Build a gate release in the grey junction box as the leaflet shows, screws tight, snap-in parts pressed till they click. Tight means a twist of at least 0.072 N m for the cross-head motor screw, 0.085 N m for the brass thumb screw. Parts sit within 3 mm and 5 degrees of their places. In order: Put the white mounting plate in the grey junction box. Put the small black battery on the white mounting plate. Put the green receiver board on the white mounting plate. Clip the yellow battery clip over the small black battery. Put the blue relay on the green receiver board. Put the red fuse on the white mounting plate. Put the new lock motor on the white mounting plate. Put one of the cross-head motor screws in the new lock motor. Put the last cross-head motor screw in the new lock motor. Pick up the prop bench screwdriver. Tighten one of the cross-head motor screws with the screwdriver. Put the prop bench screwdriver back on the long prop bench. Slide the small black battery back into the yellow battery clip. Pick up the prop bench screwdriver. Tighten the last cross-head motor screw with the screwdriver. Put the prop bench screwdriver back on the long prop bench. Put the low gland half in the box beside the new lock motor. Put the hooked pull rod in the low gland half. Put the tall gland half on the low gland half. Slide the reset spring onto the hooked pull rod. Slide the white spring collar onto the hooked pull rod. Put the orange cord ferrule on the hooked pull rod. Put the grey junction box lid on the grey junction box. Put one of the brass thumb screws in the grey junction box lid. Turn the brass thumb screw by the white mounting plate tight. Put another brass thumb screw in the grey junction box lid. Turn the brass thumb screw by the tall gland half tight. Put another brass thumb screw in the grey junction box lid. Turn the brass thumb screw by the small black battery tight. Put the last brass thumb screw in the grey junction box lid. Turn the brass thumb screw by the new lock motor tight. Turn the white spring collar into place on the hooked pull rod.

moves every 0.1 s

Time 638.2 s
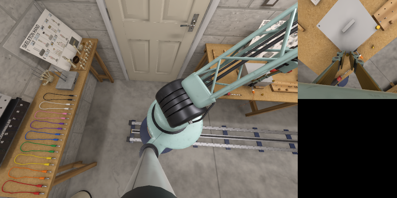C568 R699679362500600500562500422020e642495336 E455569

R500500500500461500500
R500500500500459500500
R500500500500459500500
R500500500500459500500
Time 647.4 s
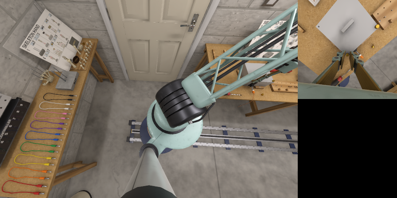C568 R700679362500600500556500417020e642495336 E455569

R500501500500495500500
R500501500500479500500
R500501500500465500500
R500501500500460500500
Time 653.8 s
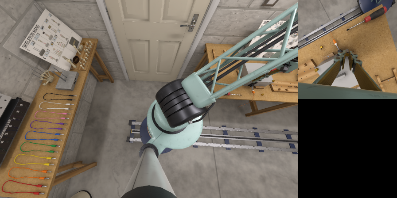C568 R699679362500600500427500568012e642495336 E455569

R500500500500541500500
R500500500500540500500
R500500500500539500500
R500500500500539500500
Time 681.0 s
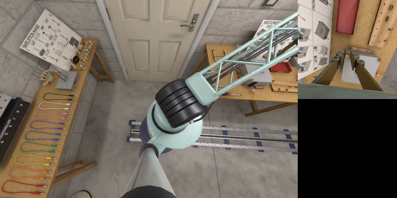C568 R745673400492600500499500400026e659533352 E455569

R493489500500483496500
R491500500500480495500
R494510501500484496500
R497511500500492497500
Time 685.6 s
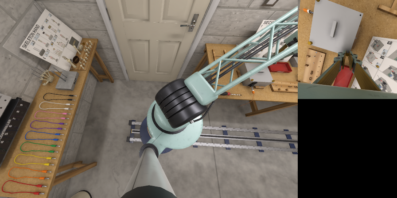C568 R742679400500600500496500600012e656528353 E455569

R499500500500540500500
R499500500500540501500
R499500500500540501500
R499500500500540500500
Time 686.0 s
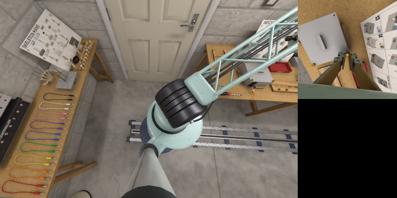C568 R742679400500600500549500587012e656528353 E455569

R499500501500540500500
R500500501500540500500
R500500500500540500500
R500500500500540500500
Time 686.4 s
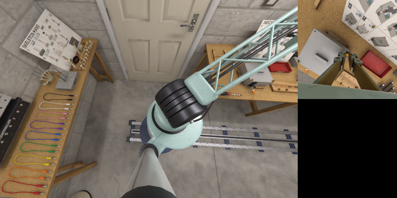C568 R742679400500600499593500536012e656528354 E455569

R500500501500540500500
R500500501500540500500
R500500501500540500500
R500500501500540500500
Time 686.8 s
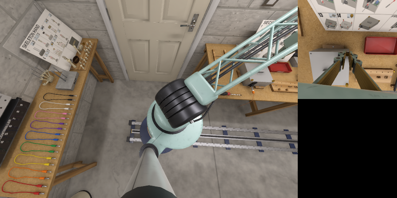C568 R742679400500600499597500475012e656528354 E455569

R500500500500540499500
R500500500500541499500
R500500501500535500500
R501500501500519500500
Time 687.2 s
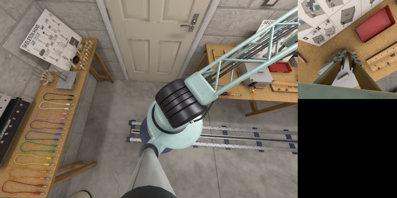C568 R742679400500600499566500425012e656528354 E455569

hold
hold
R500500500501500500510
R500500500501500500508
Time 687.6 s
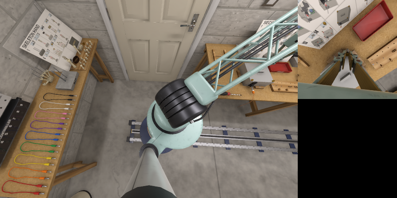C568 R742679400499600500562500422012e656528354 E455569

hold
hold
hold
R501500500500487500500
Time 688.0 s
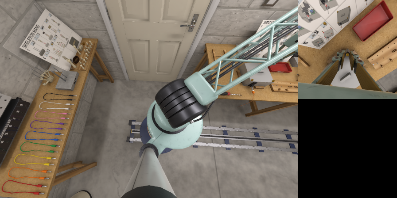C568 R742679400500600500562500422020e656528353 E455569

R501500500500470500500
R500501500500461500500
R500500500500459500500
R500500500500459500500
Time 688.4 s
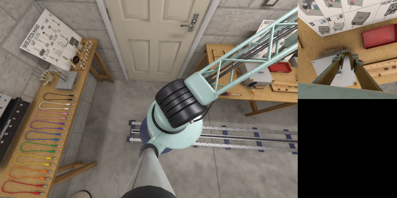C568 R742679400500600500593500464020e656528354 E455569

R500501500500460500500
R500500500500460500500
R500500500500459500500
R500500500500459500500
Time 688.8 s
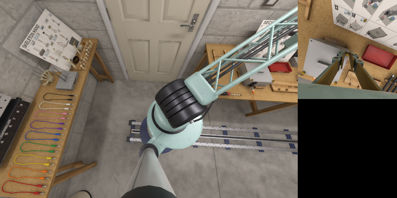C568 R742679400500600499597500526020e656528354 E455569

R500500500500459500500
R500501500500459500500
R500501500500460500500
R500500500500460500500
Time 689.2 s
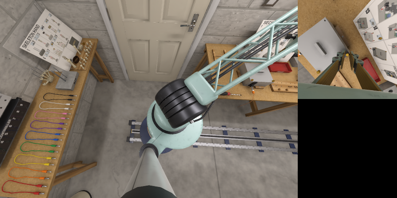C568 R742679400500600499563500578020e656528354 E455569

R500500500500459500500
R500500500500459500500
R500500500500460500500
R500501500500460501500
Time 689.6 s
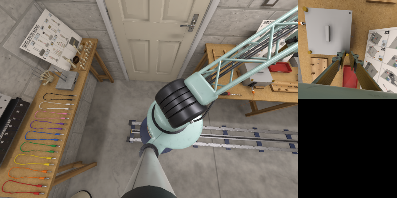C568 R742679400500600500506500600020e656528354 E455569

R500501500500459501500
R500500500500459500500
R500500500500460500500
R500501500500460500500
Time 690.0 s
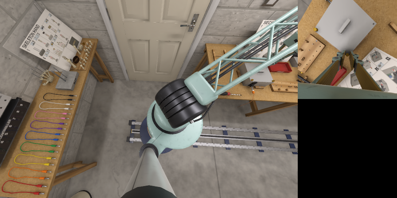C568 R742679400500600499446500584020e656528354 E455569

R500501500500459500500
R500501499500459500500
R500501500500460500500
R500501500500460500500
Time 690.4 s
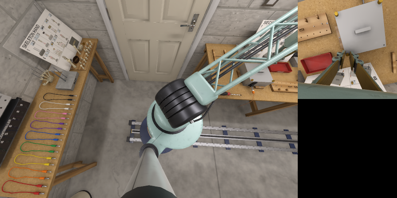C568 R742679400500600500410500543020e656528354 E455569

R500500500500459500500
R500501500500459500500
R500501499500459500500
R500500499500460500500
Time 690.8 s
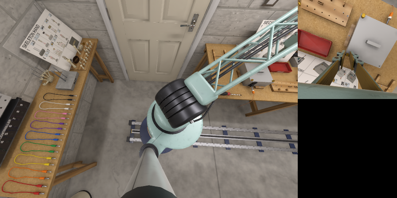C568 R742679400500600500402500482020e656528354 E455569

R500500500500460500500
R500500500500459500500
R500500500500459500500
R500500500500460500500
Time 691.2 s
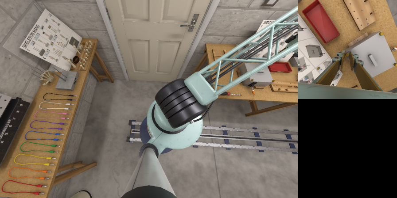C568 R742679400500600500437500422020e656528354 E455569

R500500500500460500500
R500500500500460500500
R501500500500459500500
R500500500500459500500
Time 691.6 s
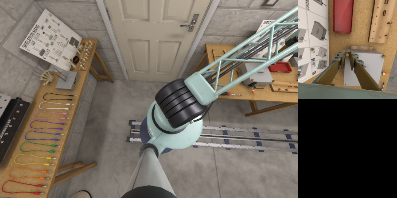C568 R742679400500600499495499400020e656528354 E455569

R500500500500462500500
R500500500500476500500
R500501500500491500480
hold
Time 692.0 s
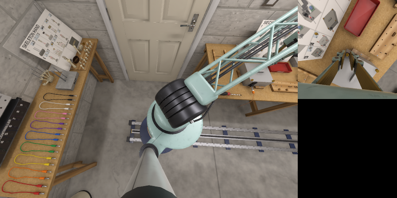C568 R742679400500600499532499405020e656528354 E455569

hold
hold
hold
R500500500
